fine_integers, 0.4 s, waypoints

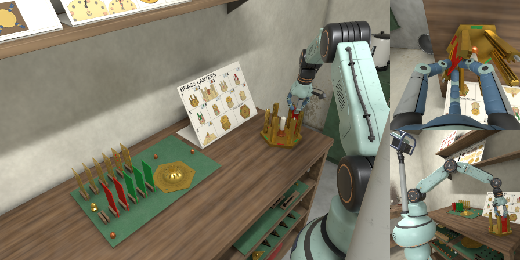R 419 -514 943, 12 -9 -99, 47 88 -2, 16, tips 0 -16 147, 14 8 146, -14 8 147. Base. Camera -53 526 1587, 61 -55 -57, -69 -72 -5
41944,-51435,94258,7181,29126,-901,1571,0,-1613,14667,1355,812,14612,-1362,768,14655,0,0,0

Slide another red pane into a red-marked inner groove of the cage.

42008,-51298,96825,7181,29127,-902,1505,0,-1516,14658,1380,813,14611,-1347,744,14658,-25,17,3
